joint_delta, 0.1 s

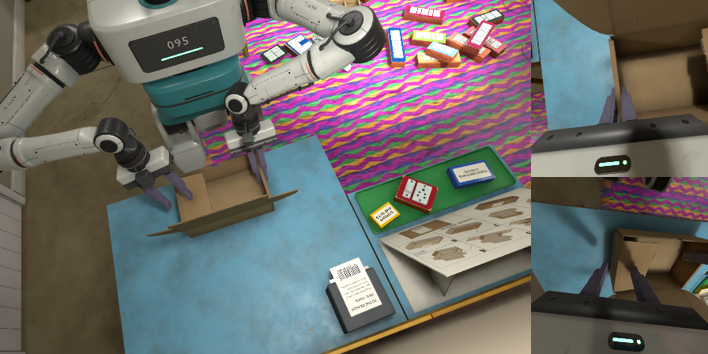R joints 76 56 -83 137 -112 78 -96, 374 -140 87, 27 21 -94, 1 97 22, 54. L joints 105 23 -125 134 -122 69 -61, 362 97 37, 38 0 -93, 0 -100 0, 9. Torso joints 340. Base. Camera 811 48 917, -45 6 -89, 30 95 -9

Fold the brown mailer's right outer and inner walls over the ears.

R493515505492516475476501 L498499500498498499502498 B500500500
